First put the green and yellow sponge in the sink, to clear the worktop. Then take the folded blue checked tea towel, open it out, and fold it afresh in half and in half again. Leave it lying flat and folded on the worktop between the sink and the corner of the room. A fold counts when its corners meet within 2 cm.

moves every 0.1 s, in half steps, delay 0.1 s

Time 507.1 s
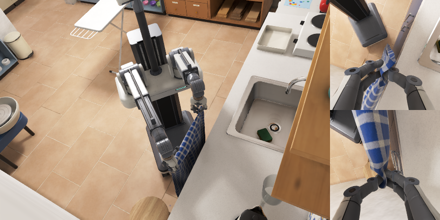C551 R451824403500600500578500437000t500488646i512504647m488507648e440765426 L495809483497599510598504481000t500503644i512490645m488492646e491755501

L499498502
hold
hold
hold
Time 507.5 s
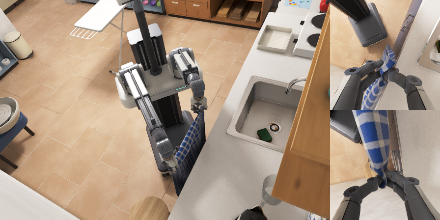C551 R451825403500600500578500437000t500488646i512504647m488507648e440765426 L495809483497599510598504481000t500503644i512490645m488492646e491755501

hold
hold
hold
hold
hold
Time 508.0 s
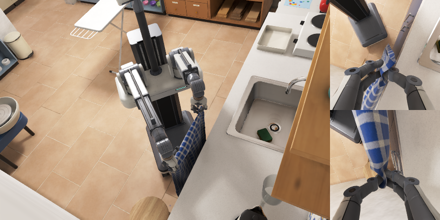C551 R451825403500600500578500437000t500488646i512504647m488507648e440765426 L495809483497599510598504481000t500503644i512490645m488492646e491755501

hold
hold
hold
R514488493496498498500 L514490493498502499500
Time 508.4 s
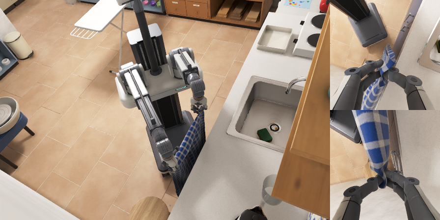C551 R451825403500600500578500437000t500488646i512504647m488507648e440765426 L495809483497599510598504481000t500503644i512490645m488492646e491755501

R533480486491494496500 L532480483496502498500
R555468474485492493500 L554468472496502498500
R567462467480492491500 L569460467494504499500
R574458463478490490500 L576456462492504499500
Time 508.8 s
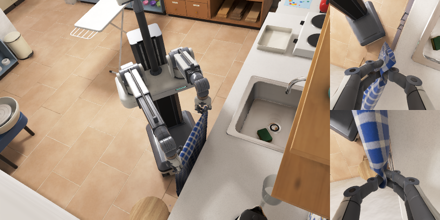C551 R459820399504600493580493440000t500488646i512504647m488507648e445763426 L503805479498600508598503480000t500503644i512490645m488492646e496752498

R575458464478490490500 L576456462493504497500
R575456464478490490500 L574456461493506497500
R574456463476490489500 L574454461493506497500
R570452466477492488500 L571452464493504497500
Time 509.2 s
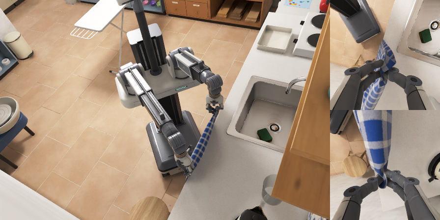C551 R476811389512596476583477449000t500488646i512504647m488507648e457756426 L521795469499600502597501475000t500503644i512490645m488492646e511742490

R567450468477496483500 L567448467491504496500
R559446471476500476500 L561442470490504493500
R553444475474504471500 L555438474490502493500
R550440476473508468500 L551436475491502491500
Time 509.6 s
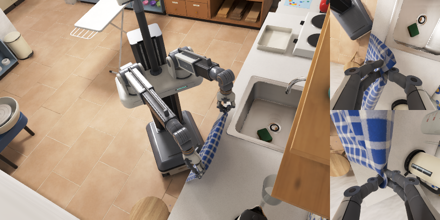C551 R488802383524590463580460455000t500489645i512505647m488507648e461752426 L533786463502600497596497473000t500503644i512490645m488492646e520735486

R549440478473508468500 L550436476491502491500
R547440477474506469500 L550436476491502491500
R547440477474506469500 L550436476490502493500
R550440476474508469500 L551434475491504491500
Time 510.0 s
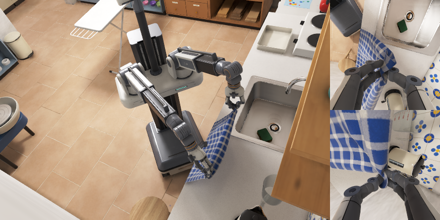C551 R501788377542572445564434461000t500489645i512505648m488508648e462749432 L545771457508599490595490472000t500503644i512490645m488492646e529722483

R549442478473508468500 L553434475491502491500
R549442478473508468500 L550436476491502491500
R550442476474506469500 L550436476490502493500
R550440476474506469500 L550434476488504492500
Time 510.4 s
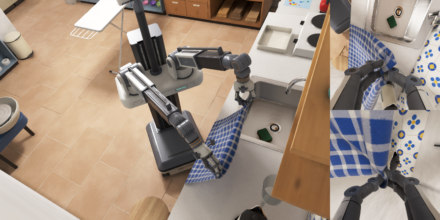C551 R510778372551553432547417470000t500490645i512505648m488507648e465750434 L555760452512598484594484471000t500503644i512490645m488492646e534713480

R550440476473508468500 L551434475489504491500
R548440480473508468500 L547434477491502491500
R544440480474506469500 L542432479491502491500
R532438488481504474500 L530428487483502488500
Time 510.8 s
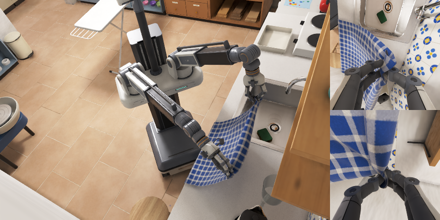C551 R522764366556525421524404486000t500490645i512505648m488507648e472752434 L567745445517596476592476470000t500503644i512490645m488492646e543700478

R518440495485502480500 L516426494479500484500
R505446502489502486500 L505438502481500485500
R499460502493502490500 L499454502485500489500
R499478502 L499474502
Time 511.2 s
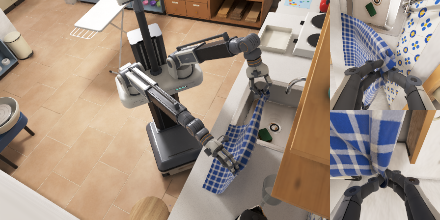C551 R525754365557514419514401493000t500490645i512505648m488507648e474751434 L570734444525590465590465474000t500503644i512490645m488492646e542693482

R497492501499500497500 L499488502496500498500
hold
hold
hold
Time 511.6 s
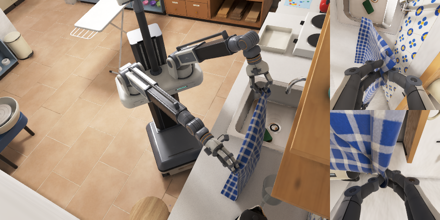C551 R525753365557512419512401493000t500490645i512505648m488507648e474750434 L570732444527589463589463474000t500503644i512490645m488492646e541692483

R499496502
L496496505
L494496504
hold
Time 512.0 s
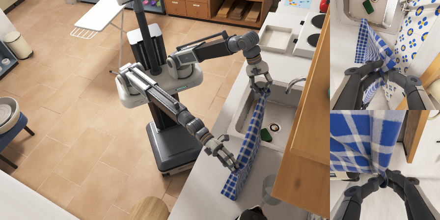C551 R525753365557512419512401493000t500490645i512505648m488507648e475750434 L570732444527589463589463474000t500503644i512490645m488492646e541692483

hold
hold
hold
hold
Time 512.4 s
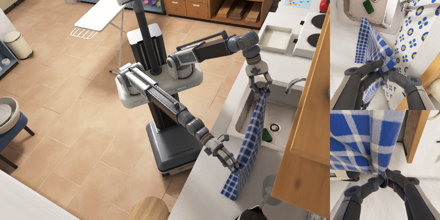C551 R525753365557512419512401493000t500490645i512505648m488507648e475750434 L569732444527589463589463474000t500503644i512490645m488492646e541692483

hold
hold
hold
hold
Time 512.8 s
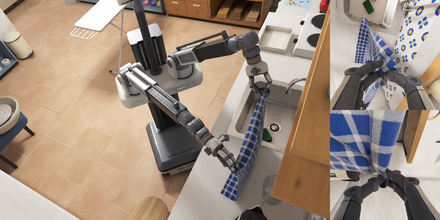C551 R525753365557512419512401493000t500490645i512505648m488507648e475750434 L569732444526589463589463474000t500503644i512490645m488492646e541692483

hold
hold
hold
hold
hold
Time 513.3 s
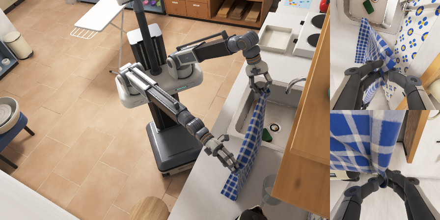C551 R525753365557512419512401493000t500490645i512505648m488507648e475750434 L569732444526589463589463474000t500503644i512490645m488492646e541692483

R477488503502500505500 L478492505496502498500
R455478504506502511500 L456486506493504497500
R426464504509504519500 L426478509489508495500
R411458504513504525500 L407474507487512494500
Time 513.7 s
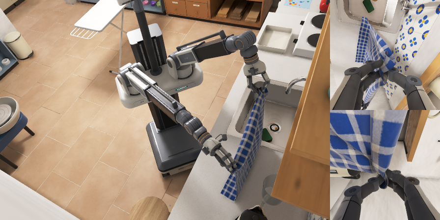C551 R519751365556518419517402491000t500490645i512505648m488507648e469743435 L564731444527588460588461474000t500503644i512490645m488492646e533692487

R400454503514506528500 L398472507486514496500
R400454503514506528500 L396472506486512496500
R400454503513506530500 L398472507486512496500
R400456503513506530500 L398474507488514497500
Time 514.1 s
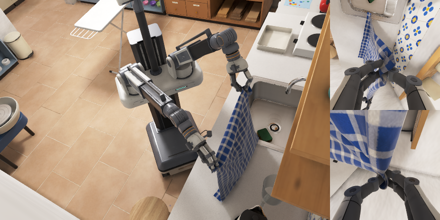C551 R502744365549533419533407482000t500490645i512505648m488507648e459731435 L546726445526583451585456471000t500503644i512490645m488492646e520691492

R398464503514504528500 L396480506494514499500
R396474502515504526500 L396486506499512502500
R394488503514504524500 L395494505508510506500
R393496505513504521500 L395500504513510510500
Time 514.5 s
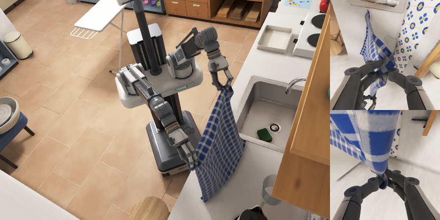C551 R481737365538550422550418473000t500490645i512505648m488507648e447717434 L525722445523580445581453465000t500503644i512490645m488492646e504691496

R395502505513502521500 L395504504517512512500
R395502504513502521500 L395504504517512512500
R395502504513502521500 L395504504515510511500
R395504504513502521500 L397504504513510510500
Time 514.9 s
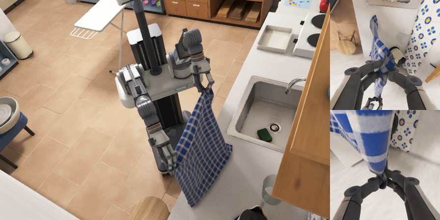C551 R459738366529561426561429465000t500490645i512505648m488507648e433712432 L503723446513587452581463455000t500503644i512490645m488492646e491688493

R395504505513502521500 L397506504511510509500
R395506505513502521500 L397508504509510509500
R397512509514502522500 L399514510507512510500
R410524515516502523500 L410526515506510511500
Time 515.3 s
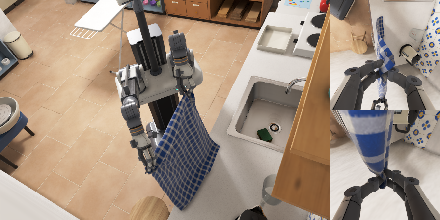C551 R434740367517572433571444458000t500490645i512505648m488507648e417708429 L479726446504591459580473446000t500503644i512490645m488492646e474688490

R449546525523502517500 L448550527502500510500
R489568534531500509500 L489570539499490506500
R519580541533500504500 L518584548498484505500
R531582544533500504500 L531586549498484505500
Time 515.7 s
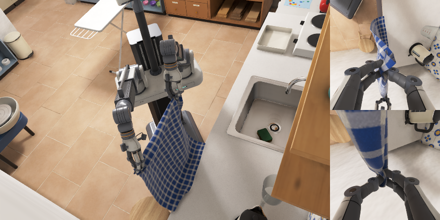C551 R425750371509582444576458450000t500490645i512505648m488507648e414710427 L469735451499592461581478446000t500503644i512490645m488492646e471696494

R537584545531500503500 L534588550498484504500
R538584543531500503500 L535586549498484504500
R538584543531498503500 L536586547501482503500
R540584542531498503500 L539586546505482502500
